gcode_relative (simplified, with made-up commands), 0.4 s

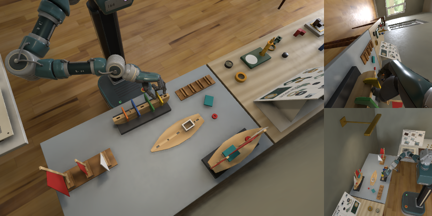R 532 -38 102, 66 7 -74, 8 98 17, 19, tips 14 26 124, 14 74 124, 6 44 69, -10 40 63, -22 40 56. Base. Camera 874 -295 825, -34 29 -89, 55 83 6

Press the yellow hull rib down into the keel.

G91 G1 X-0.3 Y-0.8 Z35.3 A0.0 B0.0 C0.0 S12.9
M100 (thumb) 0.1 5.0 0.1
M100 (index) 0.3 -3.7 0.4
M100 (middle) 0.0 0.0 2.2
M100 (ring) 0.1 0.2 1.1
M100 (little) 0.3 -0.8 1.0
